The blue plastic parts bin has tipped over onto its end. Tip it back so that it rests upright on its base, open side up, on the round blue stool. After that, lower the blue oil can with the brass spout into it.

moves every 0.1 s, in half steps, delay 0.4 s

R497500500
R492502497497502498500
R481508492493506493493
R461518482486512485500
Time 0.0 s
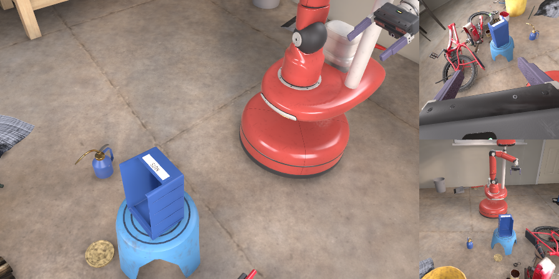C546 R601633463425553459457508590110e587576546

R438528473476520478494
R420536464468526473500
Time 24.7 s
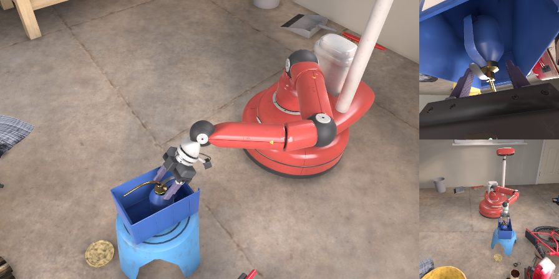C546 R464736420446579471548500412065e583691444

R510406507e500456510
R508430506e501468508
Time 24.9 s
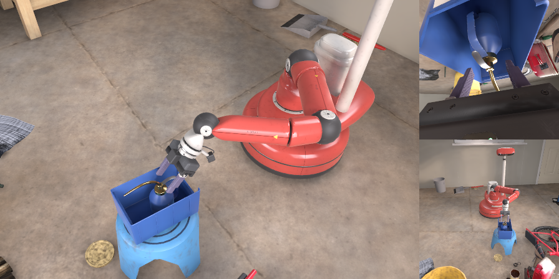C546 R466729421446579471548500412065e585687444

R505454503e501480506
R502478501e499492502
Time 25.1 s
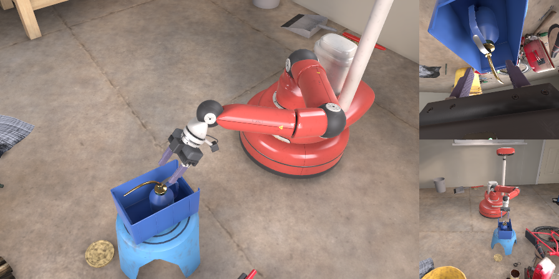C546 R468717422446579471548500412065e587681445

R500492503e500500500
hold
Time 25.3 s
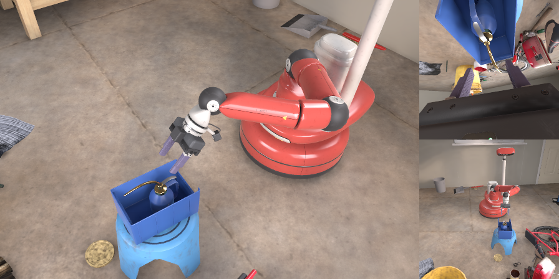C546 R470707423446579471548500412065e587676447

hold
R500498500
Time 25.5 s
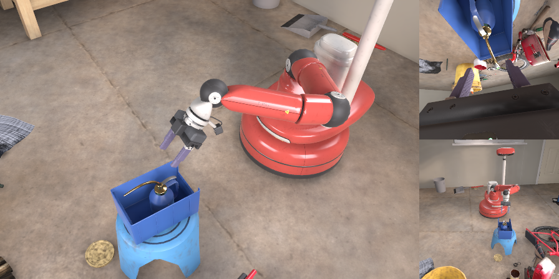C546 R470702423446579471548500412065e587673447

hold
hold
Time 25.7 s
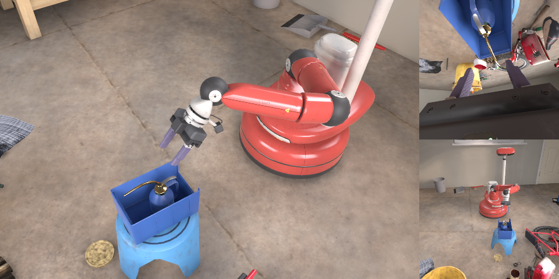C546 R470701423446579471548500412065e587673447

hold
hold
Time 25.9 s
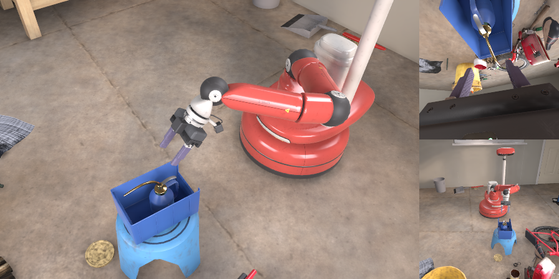C546 R470701423446579471548500412065e587673447

hold
hold
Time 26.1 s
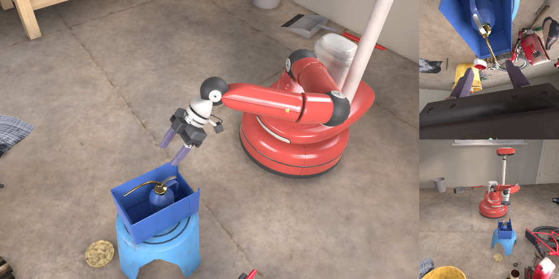C546 R470701423446579471548500412065e587673447

hold
hold
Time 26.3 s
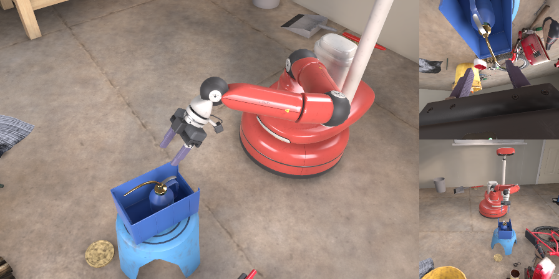C546 R470701423446579471548500412065e587673447

hold
hold
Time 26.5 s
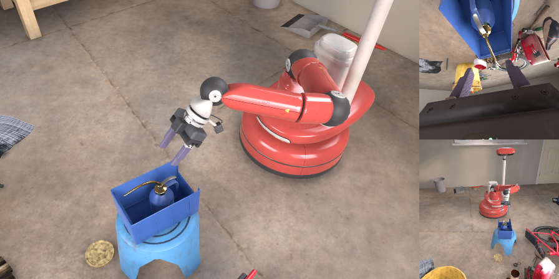C546 R470701423446579471548500412065e587673447

done
